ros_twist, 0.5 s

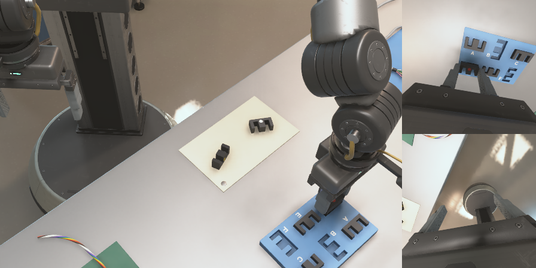R 449 84 977, 0 0 -100, 0 -100 0, 110. L 534 562 888, -1 0 -100, 68 -74 0, 42. Camera 939 370 1567, -61 -3 -79, -5 100 0

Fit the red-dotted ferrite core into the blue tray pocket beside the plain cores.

right_twist: {linear: {x: 0.000, y: 0.000, z: 0.000}, angular: {x: 0.00, y: 0.00, z: 0.00}}
right_gripper: {position: 0.110}
left_twist: {linear: {x: 0.002, y: -0.001, z: 0.014}, angular: {x: 0.00, y: 0.00, z: 0.06}}
left_gripper: {position: 0.038}
